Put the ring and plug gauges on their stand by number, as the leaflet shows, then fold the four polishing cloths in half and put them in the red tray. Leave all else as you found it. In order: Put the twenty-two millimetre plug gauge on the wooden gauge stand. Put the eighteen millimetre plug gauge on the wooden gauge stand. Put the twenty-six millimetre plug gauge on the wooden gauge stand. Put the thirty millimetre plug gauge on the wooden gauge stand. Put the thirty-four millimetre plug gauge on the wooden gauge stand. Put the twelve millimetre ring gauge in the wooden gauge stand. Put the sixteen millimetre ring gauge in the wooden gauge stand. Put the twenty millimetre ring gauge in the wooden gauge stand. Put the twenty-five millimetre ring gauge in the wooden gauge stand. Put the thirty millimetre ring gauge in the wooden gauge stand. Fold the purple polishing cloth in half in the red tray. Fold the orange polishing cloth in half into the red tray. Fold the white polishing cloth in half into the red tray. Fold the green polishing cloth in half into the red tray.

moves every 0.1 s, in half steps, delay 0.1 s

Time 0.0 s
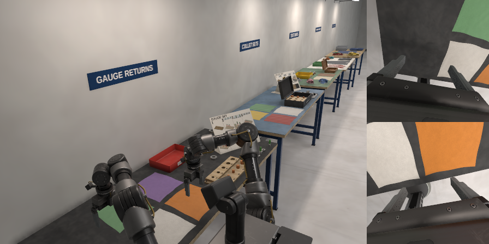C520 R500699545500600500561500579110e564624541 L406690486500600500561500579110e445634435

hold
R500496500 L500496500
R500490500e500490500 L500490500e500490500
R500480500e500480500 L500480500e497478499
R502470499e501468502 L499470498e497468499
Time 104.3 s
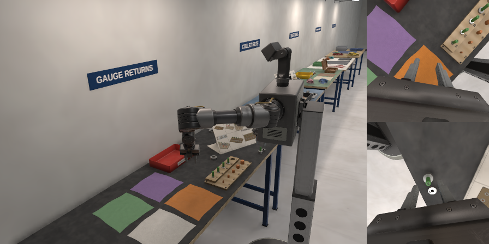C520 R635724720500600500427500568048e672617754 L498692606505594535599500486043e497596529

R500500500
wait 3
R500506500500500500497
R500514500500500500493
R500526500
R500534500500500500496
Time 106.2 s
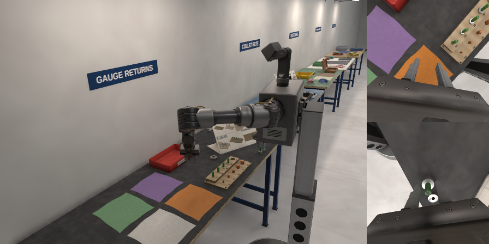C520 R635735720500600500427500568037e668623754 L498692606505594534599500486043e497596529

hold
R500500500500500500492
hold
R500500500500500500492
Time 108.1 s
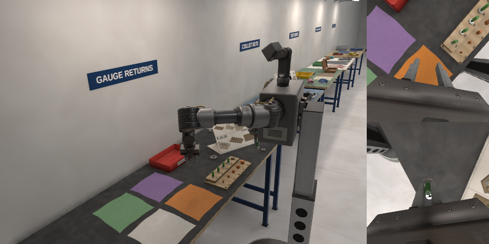C520 R623722715500600500427500568014e654619756 L498692606505594534599500486043e497596529

R417486463
R421488461
R421490457500502500500e386502478
R421492454500504500500e387500471
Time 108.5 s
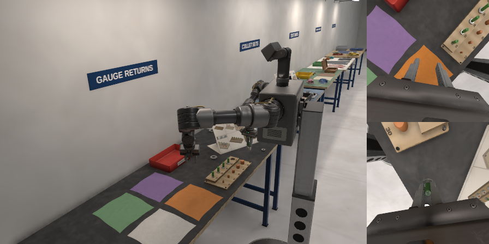C520 R608720709500600500427500568014e637621754 L498692606505594534599500486043e497596529

R423494453500506500500
R425496452500506500500
R427496451500506500500
R430496452500506500500
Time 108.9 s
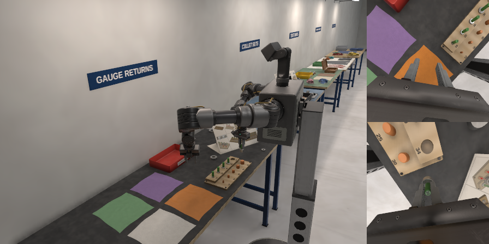C520 R592719699500600500430500571014e615621748 L498692606505594534599500486043e497596529

R433500455500506500500
R446508464500504500500
R463516474
R479520484
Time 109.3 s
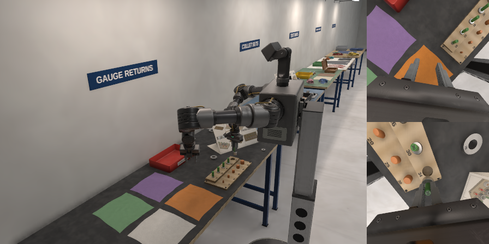C520 R578719690501600500433500574014e600623739 L498692606505594534599500486043e497596529

R491518491
R498510496
hold
hold
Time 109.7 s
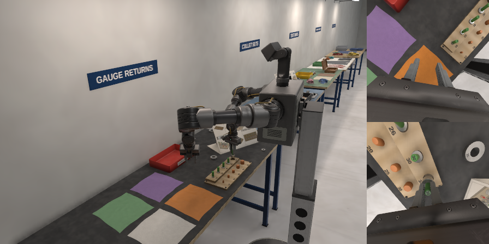C520 R575723688500600500433500574014e597626736 L498692606505594534599500486043e497596529

R500498500500502500500
hold
hold
hold
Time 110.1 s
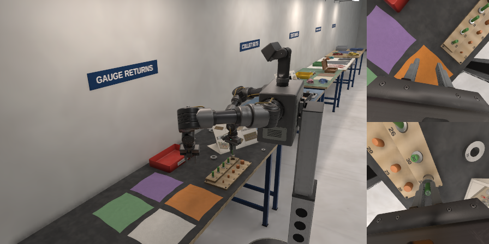C520 R575723688500600500433500574014e597626737 L498692606505594534599500486043e497596529

R501504502e497496499
R499510503
R498512501
R500510500
R502508499
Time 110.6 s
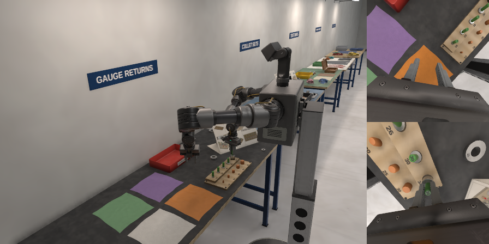C520 R575725688500600500433500574014e597626736 L498692606505594534599500486043e497596529

R502506499
R500504500
R500500500
hold
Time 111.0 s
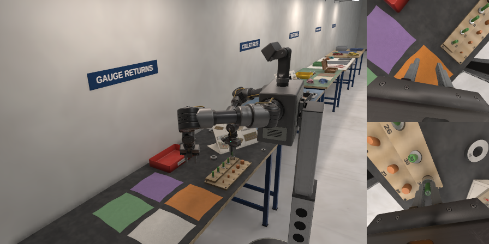C520 R575726688500600500433500574014e598628736 L498692606505594534599500486043e497596529

hold
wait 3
R500502500
R502506499
R502506499
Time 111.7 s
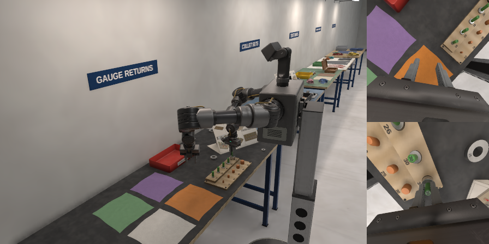C520 R575727688500600500433500574014e598628736 L498692606505594534599500486043e497596529

R500506500
R500506500
R502504499
hold
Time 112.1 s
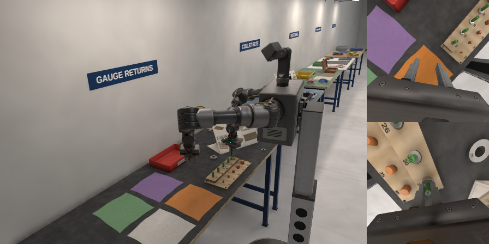C520 R575728688500600500433500574014e598629736 L498692606505594534599500486043e497596529

R500500500
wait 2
R500504500
R502508499
R502510499
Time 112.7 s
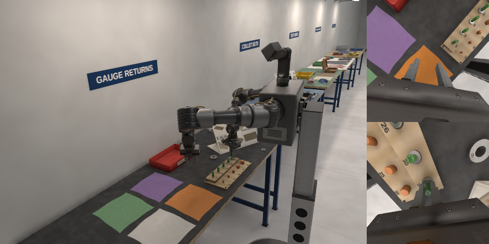C520 R575729688500600500433500574014e598629736 L498692606505594534599500486043e497596529

R500510500
R500508500
R500504500
R500502500
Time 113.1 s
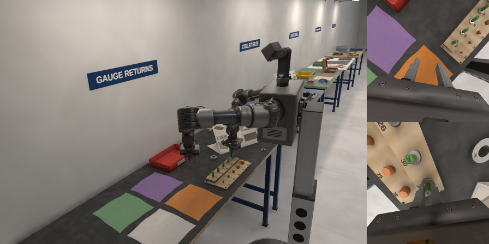C520 R575731688501600500433500574014e598631735 L498692606505594534599500486043e497596529

hold
hold
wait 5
R500502500500500500540
R500502500500500500540
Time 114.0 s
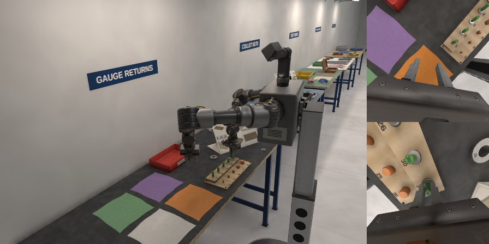C520 R575731688500600500433500574014e598631735 L498692606505594535599500486043e497596529

R500502500500500500540
R500502500500500500532
hold
hold
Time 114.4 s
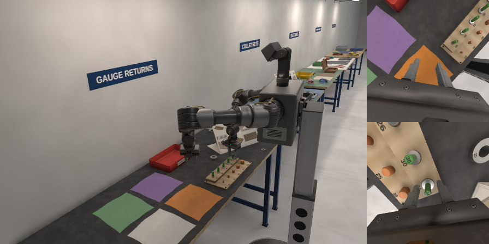C520 R575732688500600500433500574052e598631735 L498692606505594534599500486043e497596529

hold
hold
R500490500
R500476500
R501458502
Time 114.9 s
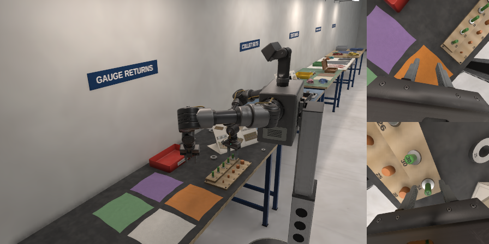C520 R575731688500600500433500574055e598631735 L498692606505594534599500486043e497596529

R506448504
R522454513500498500500
R543468528
R563484542500496500500e559480542
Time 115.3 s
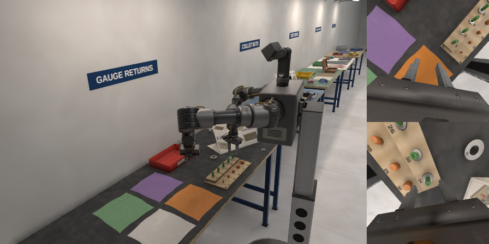C520 R577722689500600500433500574055e599625738 L498692606505594535599500486043e497596529

R576498549499494498500e576490545
R579504550e587494546
R580506549500496500500e594496541
R578506549500494500500e599494538
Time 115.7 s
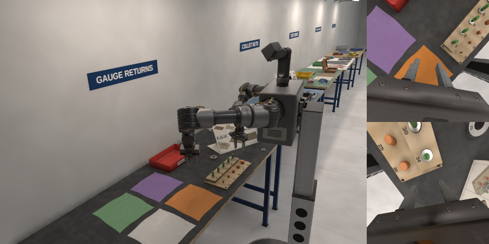C520 R591720699500600500431500572055e614622747 L498692606505594535599500486043e497596529

R580504549500494500500e607494532
R579506550500496500500e612492527
R579510550500496500500e613490520
R578514549500496500500
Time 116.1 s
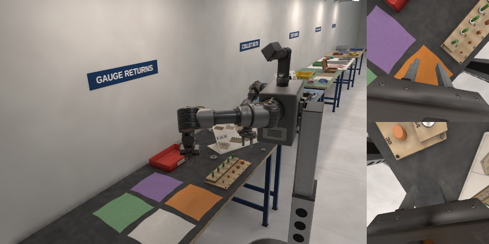C520 R608721709500600500428500569055e636621754 L498692606505594535599500486043e497596529

R578516549
R577520547
R576524545
R573524544
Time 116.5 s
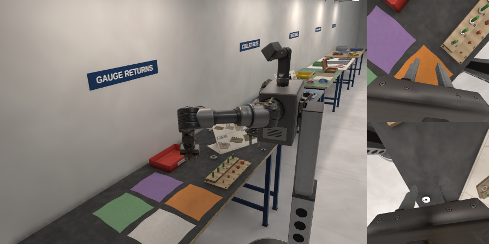C520 R626725720500600500427500568055e664618755 L498692606505594535599500486043e497596529

R568524542
R558520536
R547516528
R534512519
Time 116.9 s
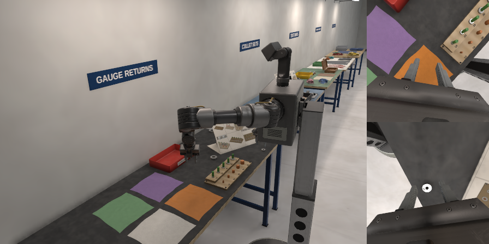C520 R638730728500600500427500568055e676616753 L498692606505594535599500486043e497596529

R521508512
R512504505
hold
hold
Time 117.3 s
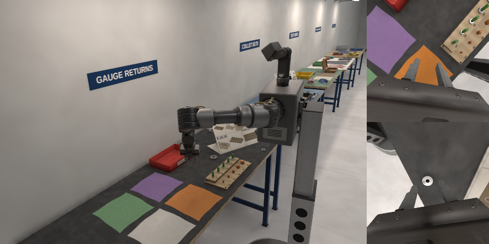C520 R644732731500600500427500568055e680615752 L498692606505594535599500486043e497596529

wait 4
R500506500
R500514500498500501495
R500526500
R500534500501500502492
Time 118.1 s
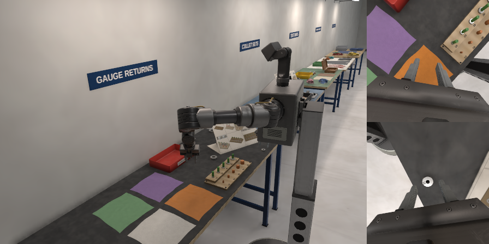C520 R643734731500600499427500568055e680616752 L498692606505594535599500486043e497596529

R499536498
R499532498
R500524500
R502516499
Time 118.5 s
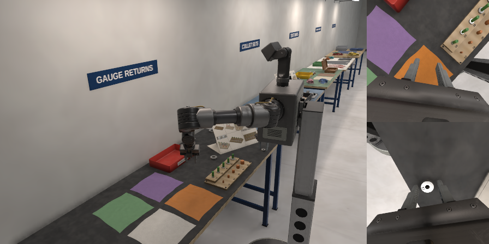C520 R643741731500600500427500568047e676620752 L498692606505594534599500486043e497596529

R500508500
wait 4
R500500500500500500493
hold
hold
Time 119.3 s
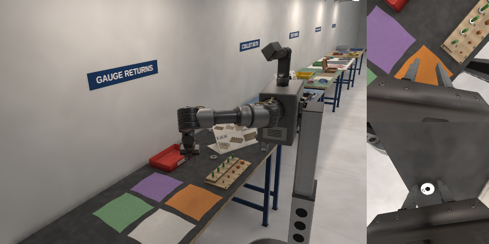C520 R643742731499600500427500568047e675622752 L498692606505594534599500486043e497596529

R500500500500500500493
R500500500500500500493
R500498500500500500493
R500498500500500500493
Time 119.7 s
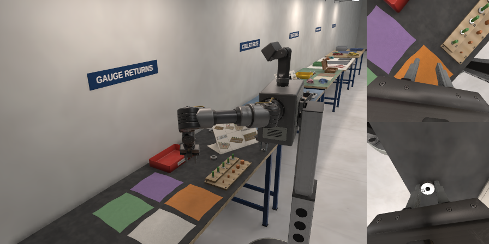C520 R643742731499600500427500568033e675622752 L498692606505594534599500486043e497596529

hold
hold
R500500500500500500493
R500500500500500500504
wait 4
R499488498
R499476498
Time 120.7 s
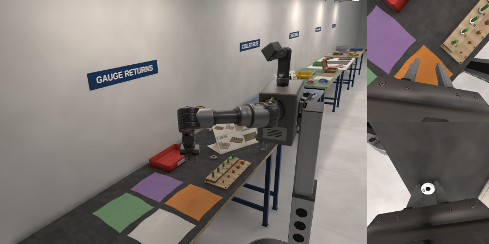C520 R643742731499600500427500568031e675622752 L498692606505594534599500486043e497596529

R498458501
R496444500
R481442489
R463450476
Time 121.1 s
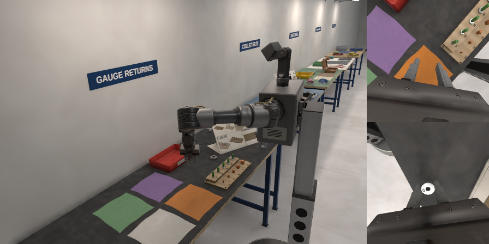C520 R643733731499600500427499568031e680616752 L498692606505594534599500486043e497596529

R443466461
R428476453e421516517
R423484449e401520516
R422484447
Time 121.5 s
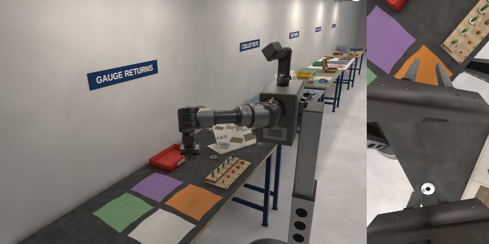C520 R632726724499600500427499568031e671618754 L498692606505594534599500486043e497596529

R426486445
R426486445
R428486444
R430488441
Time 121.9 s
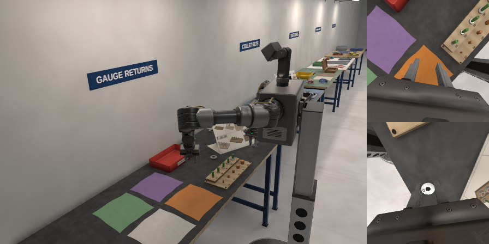C520 R616723713499600500427500568031e649622755 L498692606505594534599500486043e497596529

R434492434e376512475
R437494431499498498500
R441494426
R445496425500498500500
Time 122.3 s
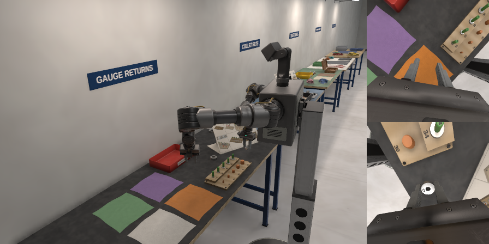C520 R602721699500600499426500568031e624625750 L498692606505594534599500486043e497596529

R447498424
R448498423500498500500
R448498423
R448498421500498500500e405500426
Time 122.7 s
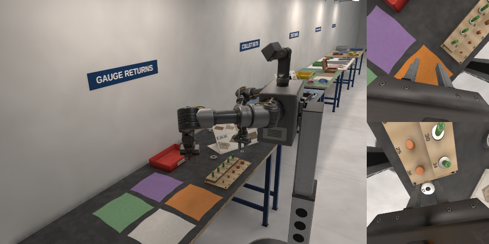C520 R591721683500600499426500567031e602628739 L498692606505594534599500486043e497596529

R446500422e403480421
R447498424500498500500e414482416
R448498423500498500500e430492421
R448498423500498500500e441500422
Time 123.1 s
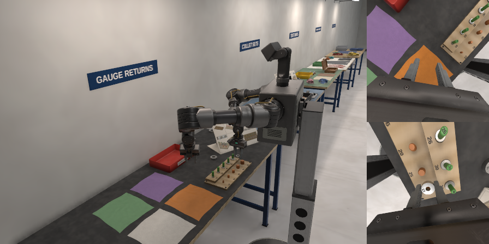C520 R579721667500600500425500566031e582627722 L498692606505594534599500486043e497596529

R448498423500498500500
R448498423500498500500
R448498421
R448500421500498500500e458490416
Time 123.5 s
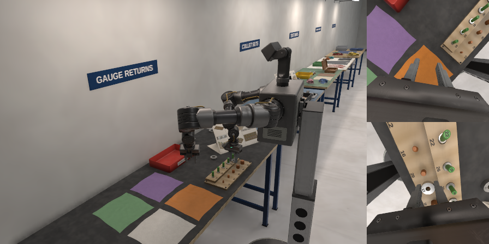C520 R568721651500600500424500565031e571627706 L498692606505594534599500486043e497596529

R448502423e459478413
R449504425e467484416
R454506425
R456508428
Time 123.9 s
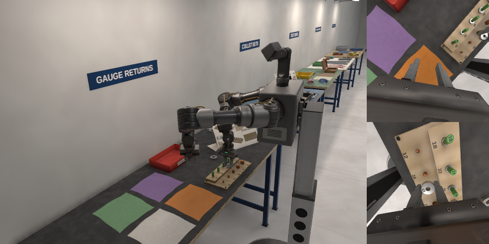C520 R557721634501600500423501564031e563625688 L498692606505594534599500486043e497596529

R464508440
R472508452e497516453
R479504466
R488502479
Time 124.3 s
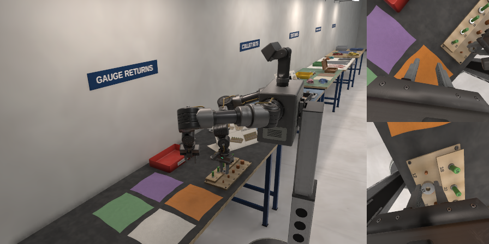C520 R549723621501600500423501564031e561627674 L498692606505594535599500486043e497596529

R495500489
hold
R500500500
hold
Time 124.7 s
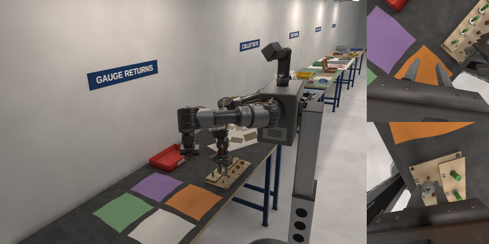C520 R548724618500600500423500564031e561628671 L498692606505594535599500486043e497596529

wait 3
R501508502
R501518502
R501528502
R499530503
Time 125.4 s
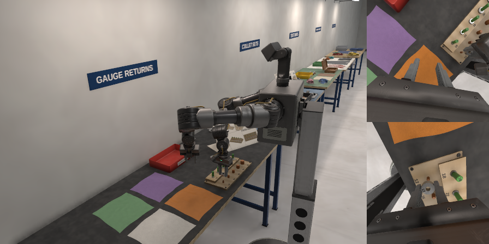C520 R548726618501600500423500564031e561629671 L498692606505594535599500486043e497596529

R501530502
R501526502
R502518499
R500512500
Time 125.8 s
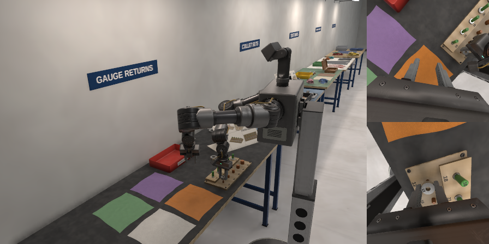C520 R548732619501600500423500564031e562634669 L498692606505594534599500486043e497596529

R500506500
hold
hold
hold
hold
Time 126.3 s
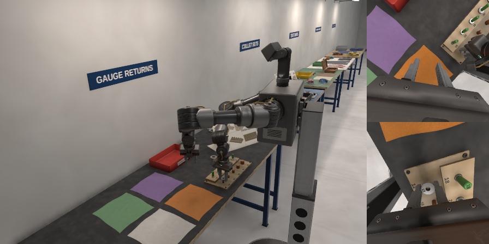C520 R548733619500600500423500564031e563635669 L498692606505594535599500486043e497596529

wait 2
R500502500
R500506500
R500508500
R500508500e505512502
R500506500e508518503
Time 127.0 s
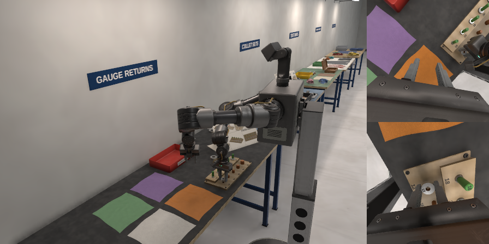C520 R547735619500600500423500564031e563636669 L498692606505594535599500486043e497596529

R500506500e507514505
Re504508503
hold
hold
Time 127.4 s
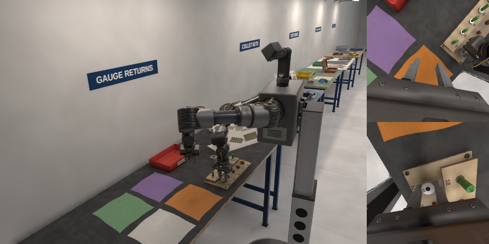C520 R547736619500600500423500564031e564638669 L498692606505594534599500486043e497596529

R500504500
R501510502
R501512502
R500510500
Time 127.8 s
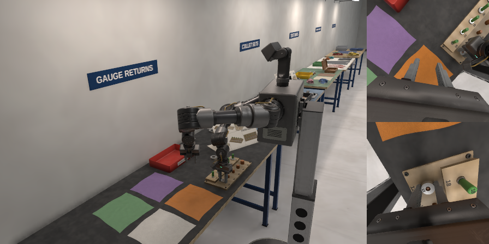C520 R547737619500600500423500564031e564639669 L498692606505594535599500486043e497596529

R500506500
R500504500
hold
hold
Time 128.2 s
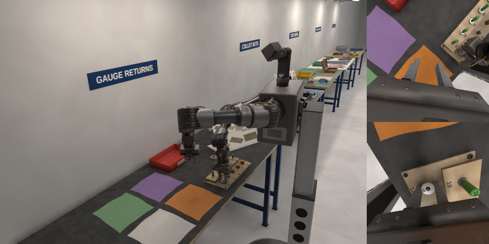C520 R547739618500600500423500564031e565640669 L498692606505594535599500486043e497596529

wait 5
R501502502500500500512
hold
hold
hold
hold
